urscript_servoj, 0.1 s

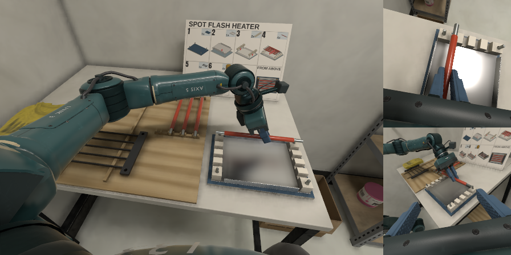R joints 17 33 17 109 -78 93 -47, 436 -244 196, 29 91 -31, 95 -30 0, 110. L joints 75 25 -79 82 -94 63 -20, 550 5 71, 16 -50 -85, -96 -29 0, 13. Torso joints 337. Base. Camera 104 35 470, 66 31 -68, 43 -90 0
servoj([0.2985, 0.5709, 0.3037, 1.8965, -1.3677, 1.6242, -0.8166]) # right
rq_move(0) # right
servoj([1.3042, 0.4399, -1.3713, 1.4278, -1.6396, 1.0946, -0.3551]) # left
rq_move(225) # left
set_torso([0.337])
set_base([0.000, 0.000, 0.0000])

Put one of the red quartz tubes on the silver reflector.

servoj([0.2979, 0.5707, 0.3044, 1.8961, -1.3670, 1.6244, -0.8174]) # right
servoj([1.2844, 0.4338, -1.3784, 1.4151, -1.6507, 1.0744, -0.3663]) # left
rq_move(235) # left
set_base([0.000, 0.000, 0.0001])
